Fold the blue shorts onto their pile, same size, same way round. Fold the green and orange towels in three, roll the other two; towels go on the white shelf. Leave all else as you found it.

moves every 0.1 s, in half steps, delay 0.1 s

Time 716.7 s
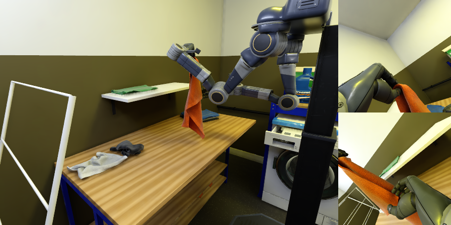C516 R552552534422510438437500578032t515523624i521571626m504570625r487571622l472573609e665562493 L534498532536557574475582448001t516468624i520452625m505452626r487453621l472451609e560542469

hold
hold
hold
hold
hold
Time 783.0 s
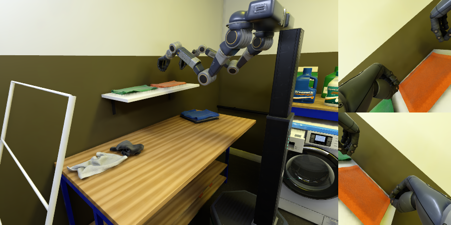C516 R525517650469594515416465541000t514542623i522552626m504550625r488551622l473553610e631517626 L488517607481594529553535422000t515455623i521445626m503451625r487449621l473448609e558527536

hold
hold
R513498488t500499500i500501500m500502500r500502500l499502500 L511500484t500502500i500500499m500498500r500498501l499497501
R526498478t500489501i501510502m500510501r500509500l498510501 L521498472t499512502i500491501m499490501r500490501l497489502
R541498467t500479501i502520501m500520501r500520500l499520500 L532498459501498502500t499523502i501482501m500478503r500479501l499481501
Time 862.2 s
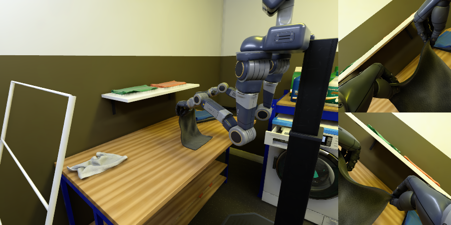C516 R544582573460590520420456541000t514540625i519553626m505551625r487547621l473549609e647587525 L517589538475590536551544426000t515461625i521447626m504449626r487453622l473451609e580588440

R500500497e489524523 L502498499e496526518
Re491520519 L502500499e496522515
Re492516516 Le498518514
hold
Re494506509 Le498508507
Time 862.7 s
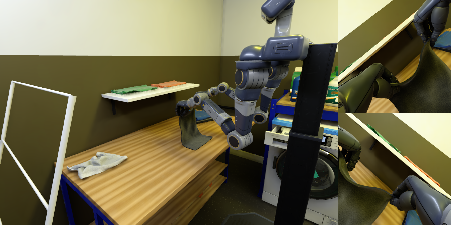C516 R544582573460590520420456541000t514540625i519553626m505551625r487547621l473549609e645592529 L517589539475590536551544426000t515461625i521447626m504449626r487453622l473451609e579594444

hold
hold
L500500497
hold
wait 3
R503500498 L503500498
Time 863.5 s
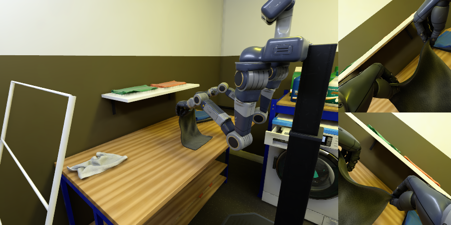C516 R544582573460590520420456541000t514540625i519553626m505551625r487547621l473549609e645592530 L517589538475590536551544426000t515461625i521447626m504449626r487453622l473451609e579594444

R508500497 L506498495 B502501500
R511498494 L511498494 B505502500
R512498493 L514500495 B507503500
R517500493 L518500494 B509503501
R523500491 L521500492 B511504501
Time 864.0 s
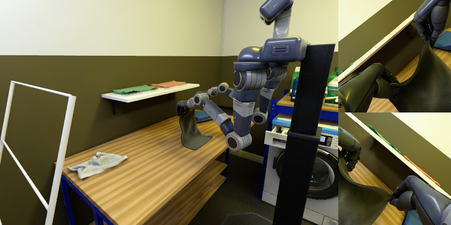C516 R544582573460590520420456541000t514540625i519553626m505551625r487547621l473549609e643593528 L517589538475590536551544426000t515461625i521447626m504449626r487453622l473451609e577595443

R527500490 L524500489 B512504501
R527500490 L529498489 B513505500
R529498489500502497500 L530498487 B514505500
R529498489 L529500489 B514505501
R527500490500500500500 L527500490 B513505501
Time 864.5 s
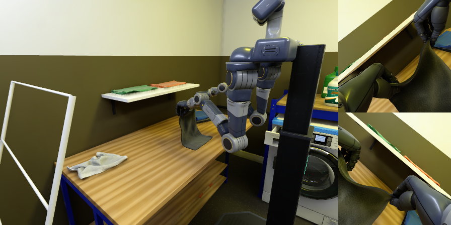C516 R544582573461590520420456541000t514540625i519553626m505551625r487547621l473549609e639595523 L517589538474590536551544426000t515461625i521447626m504449626r487453622l473451609e571595440

R527500490 L527498490 B513505501
R526498488 L524498489 B512504500
R523498491 L521500492499502498500 B510504500
R518500494 L518500494 B508503500
R514498495 L514498495500500500500 B506502501
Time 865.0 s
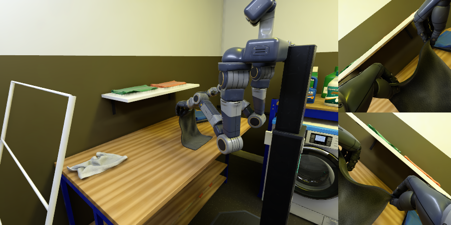C516 R544582573461590520420456541000t514540625i519553626m505551625r487547621l473549609e635596518 L517589538475590536551543426000t515461625i521447626m504449626r487453622l473451609e565596438

R509498496 L509498496 B503501501
hold
hold
hold
hold
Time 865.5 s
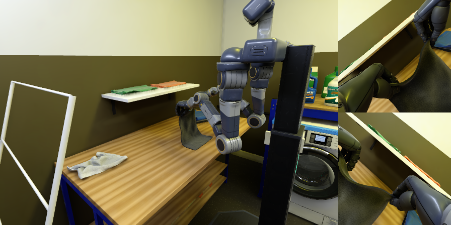C516 R544582573461590520420456541000t514540625i519553626m505551625r487547621l473549609e634596517 L517589538475590536551544426000t515461625i521447626m504449626r487453622l473451609e564596437

hold
hold
hold
hold
R498504501 L498504501
R492510506 L492510506
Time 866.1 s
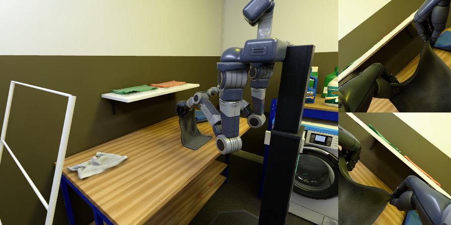C516 R544583573461590520420456541000t514540625i519553626m505551625r487547621l473549609e634596517 L517589538475590536551544426000t515461625i521447626m504449626r487453622l473451609e564596437

R486518511501500502500 L486516511501500502500
R482522513 L482522513
R481526514501500502500 L481526514503500500500
R479526515 L478528514504500502500
R479528515501500502500 L478528514
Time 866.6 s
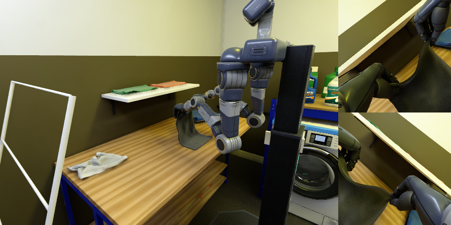C516 R538589578460589521420455541000t514540625i519553626m505551625r487547621l473549609e634596519 L511596543474589537551545427000t515461625i521447626m504449626r487453622l473451609e564596439

R479528515 L479528515
R480528517502500503500 L479528515503500500500
R482528516 L481528514504500502500
R484530515501502504500 L482530516504500502500
R484530515502502506500 L482530516505500504500
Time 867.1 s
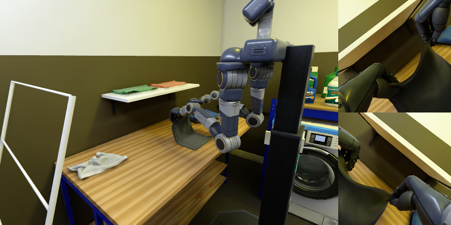C516 R532597583458588522422452540000t514540625i519553626m505551625r487547621l473549609e633596521 L505604548473588539550547428000t515461625i521447626m504449626r487453622l473451609e564596441

R482530516504500505500 L481530514506500505500
R481528514505500506500 L481530514505500504500
R482530513503500508500 L481530514505500504500
R485530514502500506500 L481530514505498504500
R485530514504500505500 L482530513505498504500
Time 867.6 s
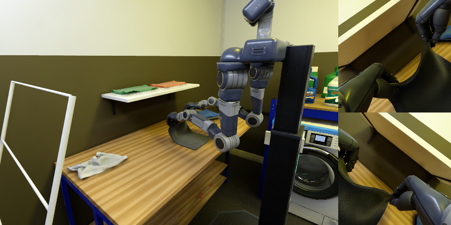C516 R527606587453585524425447539000t514540625i519553626m505551625r487547621l473549609e633595522 L500613553470585543549553430000t515461625i521447626m504449626r487453622l473451609e563595443

R487532510505500506500 L484530515506500505500
R490532507504500509500 L481532514509500508500
R492534506505500514500 L481534514512500509500
R494532505508500514500 L484532512513500508500
R494530502508500514500e514498512 L486530511513500508500
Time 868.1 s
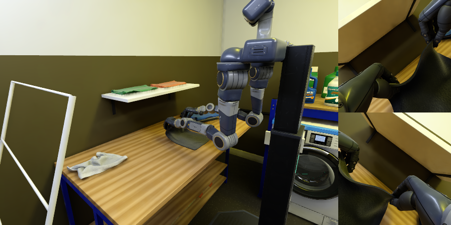C516 R524615590445579528430438536000t514540625i519553626m505551625r487547621l473549609e634595523 L494622557465579550545562435000t515461625i521447626m504449626r487453622l473451609e563595447

R497524500507498512500e517496520 L490524507512500509500
R503518500504500509500e515498516 L497518502508500507500
R503514500503500508500e508498511 L500512500506500505500
R502514499503500508500e497500500 L499510498506500505500
R500512497503500508500e488502484 L499512498506500505500
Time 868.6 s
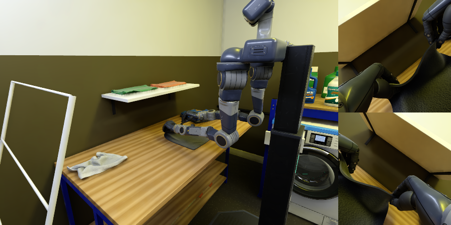C516 R523621591438572531436431533000t514540625i519553626m505551625r487547621l473549609e636595525 L492627559460572557541569441000t515461625i521447626m504449626r487453622l473451609e566594451

R502514493505500506500e484504475 L500514497508500504500
R510520487507500512500 L504516495510500507500
R518524487509500516500 L507518492513500510500
R520520487508500514500 L508516491512500509500
R516512491504502509500 L508510491509500506500
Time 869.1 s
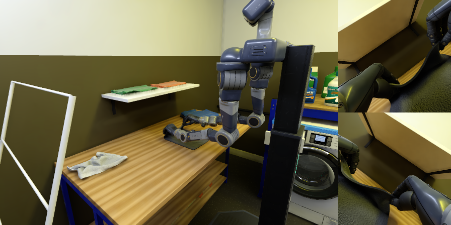C516 R526626588431563535444423529000t514540625i519553626m505551625r487547621l473549609e634596517 L493631558456563563536577448000t515461625i521447626m504449626r487453622l473451609e568593454

R508506494504502505500
hold
R500498497
hold
hold
hold
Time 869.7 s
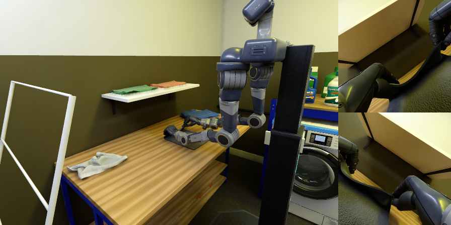C516 R527627588430561536446421528000t514540625i519553626m505551625r487547621l473549609e634596516 L494632558455562565535579449000t515461625i521447626m504449626r487453622l473451609e568593454

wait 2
L502500499
Rt504531486i500481492m500493496r500501500l499501500 Lt503469486i499517493m500509495l499499501
Rt503517492i501494497m499501498r499508501l498508501 Lt502483492i500507496m500501497r499493501l498493501
Rt501496498i501508499m499513500r499516501l498519501 Lt500504498i500490500m500488499r499484501l498486501
Rt500484499i500516500m500517500r500517500l500519500 Lt500516499i499483500m501484499r500482500l500480500
Rt500481500i500518499m500517501 Lt500519500i499484499m500484500r501488499l501487500
Ri500511499m500509500r501510500l501507499 Lt500513501i500491499m500491500r501491499l501492499
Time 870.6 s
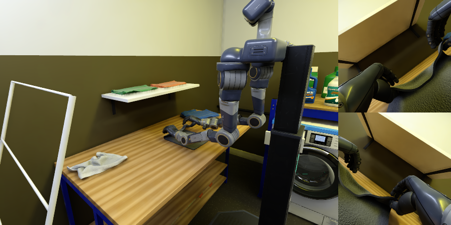C516 R526627588430561536446421528025t515527624i521568626m504568625r487565622l471569610e634596516 L494632558455562565535579449026t515473624i521432626m504432625r487435622l471431610e568593454

Rt500495500i500503499m500503500l501504499 Lm500497500l501496499
Ri500499500 Lt500501500i500501500
Rt500501500 Li500501500
Ll500499500
hold
Lt499501501
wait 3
R505496496t500498500i500502500m500502500r500502500l500503500 L504492492t500503500i500499500m500499500r500498500l500499500
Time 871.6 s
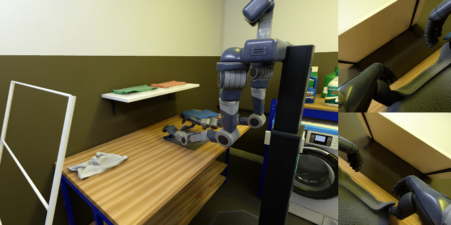C516 R527627588430561536446421528032t515523624i521570625m504571625r488571622l472573609e634596516 L494632558455562565535579449032t515476625i521430625m504429625r488429622l472427609e568593454

R510492493t500489500i500511500m500510500r500511500l500511500 L509484486500502500500t500513499i500490500m500491500r500490500l500490500
R518486487499500498500t500486500i500513500m500513500r500513500l500514500 L516480478499506498500t500516499i500486500m500487500r500486500l501489500
R524482485499500496500i500510500 L524478472496508498500t500511500m500489500l501492500
R526482481498500494500t500495500 L528478464496508498500t500504500l501497500
R527482480495500494500 L527478460495508496500l500497500
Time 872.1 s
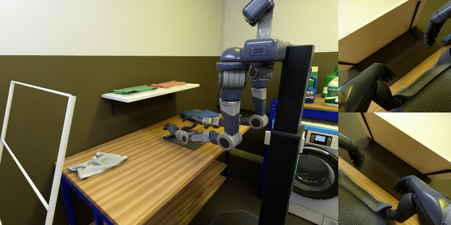C516 R531625585431563536444422529059t515510624i521584625m504584625r487584622l472587609e635595508 L498628553459564565534577446060t515491624i521417625m504417625r487416622l473416609e568595441

R526482481494500492500 L525476467492508496500
R518482484493500490500 L521476475491508494500
R509482486492500489500 L515478484488506491500
R503482488489502488500 L510480490486502491500e481498477
R500482490489504488500 L505476494484502492500e473498483
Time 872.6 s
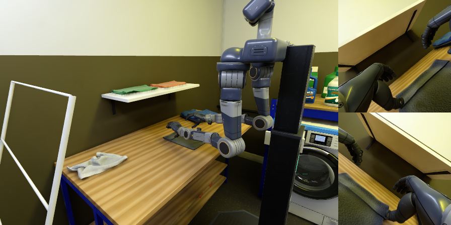C516 R535620580437571531437430534060t515509624i521584625m504584625r487584622l472587609e637594502 L503622545467572561535570437061t515491624i521416625m504416625r487415622l473413609e563595428

R498482491489504488500 L504476495484502492500e469498488
R496480488488504487500 L503472498481500491500e494502509
R496482488488504487500 L506480495481500491500e546504538
R496488491488504487500 L511492494482500489500e584500567
R495492494486504485500 L506490498484500489500e578494579
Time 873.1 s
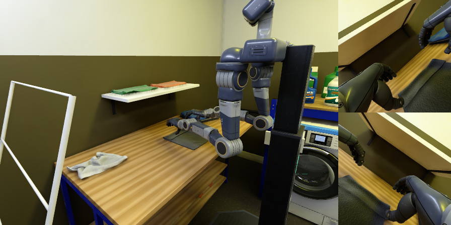C516 R534616577447581525431442543060t515509624i521584625m504584625r487584622l472587609e636595503 L504618543474584548540555427061t515491624i521416625m504416625r487415622l473413609e569595435

R492494496485504484500 L501488504486498488500e557488580
R488496497484502482500 L498494507485492484500
R484498499484502482500 L493498508486488481500
R481500501483502480500 L490500510486486481500
R478500504481502481500e475496573 L487500512486486481500
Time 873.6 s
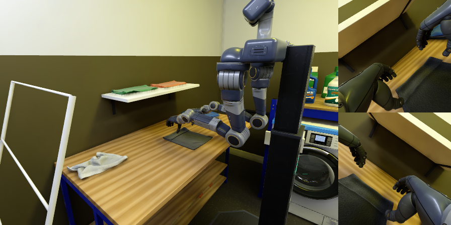C516 R531615577463592513424461552060t515509624i521584625m504584625r487584622l472587609e634596518 L504617545485593535552537423061t515491624i521416625m504416625r487415622l473413609e581590458

R476502508481502481500e469492573 L485500516485488479500
R473504507484500482500 L483500517486488481500
R474504512485500484500 L480502517487488482500
R477504509486500485500 L483502517489490486500
R482504506492502489500 L485502514492492489500
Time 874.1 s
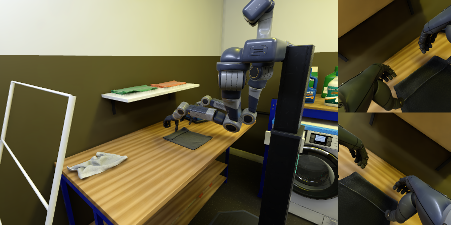C516 R525617579479598498420484558060t515509624i521584625m504584625r487584622l472587609e625592536 L499617550500598521566516426061t515491624i521416625m504416625r487415622l473413609e580579479

R488502504495502494500 L490500507495496494500
L498498501499498498500
hold
L503498498500500500500
L500498497
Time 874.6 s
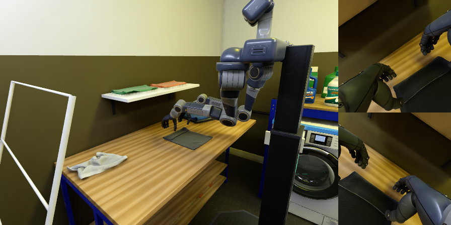C516 R523618580483598495420489559060t515509624i521584625m504584625r487584622l472587609e623591539 L498618551503598517569510428061t515491624i521416625m504416625r487415622l473413609e579577482

hold
R499502498499500498500t500493500i500508500m500508500r500508500l500507499 L500502500t500508500i500492500m500492500r500492500l500496499
R497506500t500490500i500511500m500511500r500511500l500509498 L500508503499500498500t500510500i500489500m500490500r500489500l500493498
R495512504498498497500 L496514505498500497500m500492500r500492500
R494518505498498497500 L496518508496500498500
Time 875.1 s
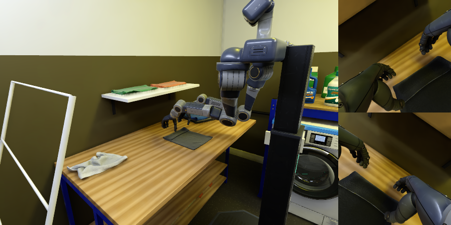C516 R523619580484599494420491559077t515502624i521593626m504593625r487593622l472595607e622591541 L498619552504599516569509428077t515499624i521407625m504407625r487406622l473408608e577577483

R494522505496500495500 L496522508495500496500
R494526505496500495500 L496524508496502495500
R494526505496498495500 L496526505496502495500
R494526502498498494500 L498528504495500496500e485492514
R497528500499500496500 L498528501496500498500e488492511
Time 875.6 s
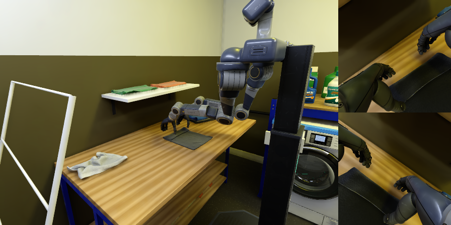C516 R521626582489599490418497558081t515499624i521595625m504595625r487595622l472595607e619589544 L497626554508599512568503427081t515501624i521405625m504406625r487405622l473407607e574575486

R499530498498500497500 L498528501499500498500
R499528498 L499528498499500498500
R500524500 L499526498
R500520500500500500500 L499522498
R499518498 L502516499
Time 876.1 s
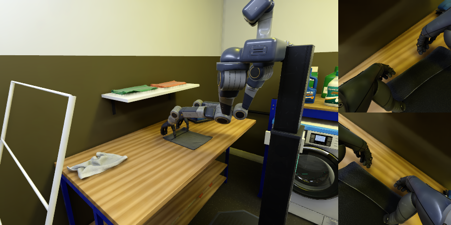C516 R520634582492599489418500558081t515499624i521595625m504595625r487595622l472595607e619589544 L496634555510599510568500427081t515501624i521405625m504406625r487405622l473407607e571575486

R499510498 L502510499499500498500
L500504497
hold
Lm500499500
hold
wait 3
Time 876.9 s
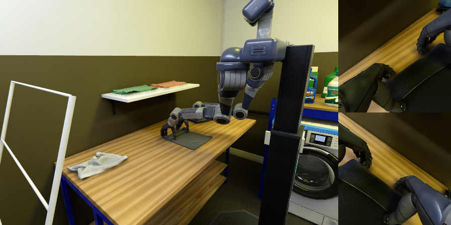C516 R520636582492599489418500558081t515499624i521595625m504595625r487595622l472595607e618589543 L496636555510599509568499427081t515501624i521405625m504405625r487405622l473407607e570575486

hold
R500498500t500510500i500492500m500491500r500493500l500492502 L499500498t500490500i500509500m500509500r500508500l500514502
R497498502t500513500i500488500m500488500r500489500l500489502 L496500501t500487500i500513500m500512500r500511500l500518502
R494498502t500513500i500489500m500488500r500489499l500487501 L496500501t500487500i500512500m500512500r500511500
R494500502t500512500i500489500m500488500r500489500l500491499 L497500502t500488500i500512500m500512500r500512500
R497500502t500510500i500488500m500489500r500488500l500497500 L497500502t500489500i500511500m500512500r500512500l500502500
R497498502t501509499i500495499m500498499r500494500l500498500 L496500501t500495500i500503500m500501500r500505500l500498500
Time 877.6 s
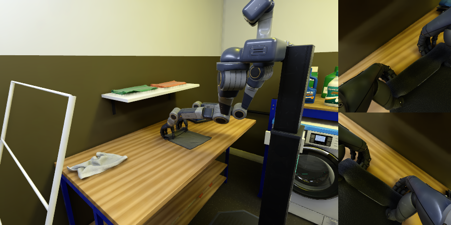C516 R519636583492599489418500558047t515516624i521579626m504578625r487580622l473579609e617588545 L495636556510599509568499427049t515485624i521423625m504421625r487421622l473424609e569575487

R496498501t501520496i500490498m500495499r500494500l500495500 L496500501t501484497i499508498m500503499r500505500l500502500
R496498501t502527492i499486497m500492498r500495500l500493500 L495500504t502473493i499514497m500506498r500504500l500503500
R497498502i499487498m500491499r500495500 L495500504t502473493i500514497m500509498r500504500l500504500
R497498502t501511497i500492498m500493499r500494500l500494500 L496498501t501483495i500511498m500508499r500505500l500505500
R497498502t500499502i500497500m500496500r500493500l500494500 L496498501t500497500i500505500m500505500r500506500l500507500
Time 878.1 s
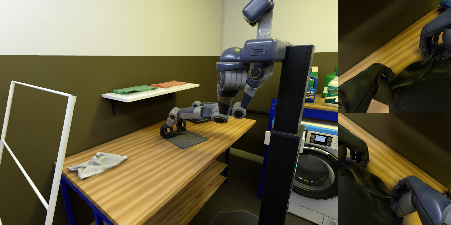C516 R518636585492599489418500558008t517542618i520563623m504568623r488570622l473572609e616587546 L493636557511599509568499427012t517460619i521436623m504431623r488430622l472428609e567574488

R496498501t499495503i500499501m500498501l500494500 L497498502t499502502i500504500m500503501r500506500l500506500
R496500501t499494503r500496500l500496500 L497498502t499504502i500503500r500506500l500505500
R497500502t499495502r500497500l500496500 L495498504t500504501i500502500m500502500l500504500
R497498502t499496501m500499500r500497500l500497500 L494498502t500504501i500501500r500503500l500503500
R497498502t500496501i500500501r500497500 L496498501t499504502i500500501m500501501
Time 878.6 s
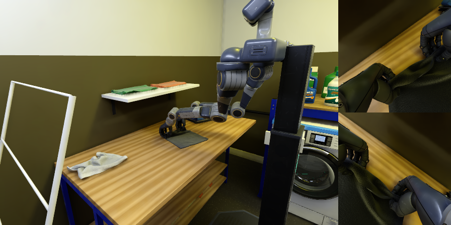C516 R516636586492599489418500558013t516535622i520563624m504565624r488562622l472564609e615586547 L492636558510599509568499427014t516465622i521438624m504435624r487438622l472436609e566573489

R498498501i500501501l500499500 Lt499504502i500499501m500500501
Rt500497501 Lr500502500l500501500
Rm500500501l500499500 Lt500501500i500501500m500501500r500503500l500502500
hold
Rr500499500
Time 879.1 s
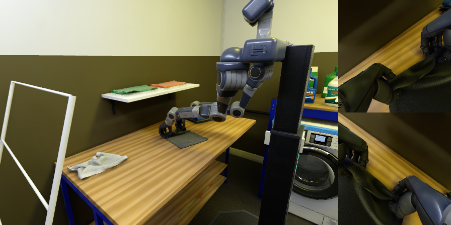C516 R516636586492599489418500558018t516531623i520563625m504564625r488560622l472562609e614586547 L492636558510599509568499427017t516468624i521438625m504435625r487441622l472439609e565573489

Rm500499500l500499500 Lt499501501l500501500
L502500499
hold
R500498497 Lm500501500r500501500l500501500
Li500501500
hold
Lm500501500
R502498496t499496501i501503500m500503500r500503500l500503501 L502500496t500503501i500498501m500498501r500497500l500497501
R504498495t499485502i501514502m500514502r499516502l499512502 L504500495t500515502i500485502m500486502r499484502l499487502
R505500494t500473501i500526501m500522501r500530501l499529499 L505500494t500528501i500472501m500478501r500471501l500473500
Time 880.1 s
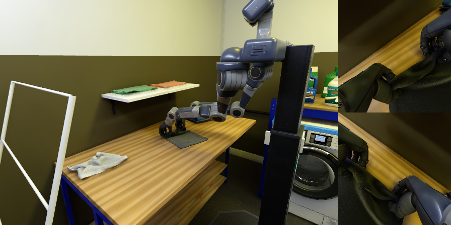C516 R516636586492599489418500558022t515529624i521566625m504566625r487561622l472563610e615586547 L492636558510599509568499427019t515470625i521437626m504435626r487440622l472438610e566573489

R505498494t500473500i500526500m500523500l501526497 L507500492t500529499i500472499m500476500r500470499l500470497
R505498494t500478498i500516498m500518498r501514499l501517496 L507502492t500524498m500481499l500479496
R506500495t500487498m500510499r500510498l501507498 L505502494t500516497m500482498r500490498l501490497
R506500495t500497499 L505500496t500510498m500486498
R505498494t500502500l500502499 L506500495m500490498
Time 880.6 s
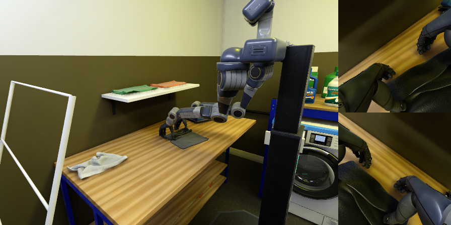C516 R517636585492599489418500558083t515496624i521594625m504595625r487593622l472594607e616587546 L493636557510599509568500427086t515505624i521406626m504404625r487406622l472405607e567574488

R505498494l500502499 L505498494t500497501m500499500
R505498494 L505498494t500494501m500505501
R505498494 L505498494t500494501m500507501
R505498494 L505498494m500505501
R505498494 L505498494
